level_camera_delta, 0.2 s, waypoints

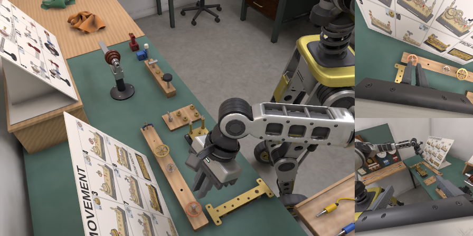R 61 341 943, 9 35 -93, -99 -1 -10, 110. L 15 578 311, -33 92 -20, -51 0 86, 11. Base. Camera 1536, -4 73 68, 100 6 0

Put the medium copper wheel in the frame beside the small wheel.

R500500500 L500506497499500500500 B501500500
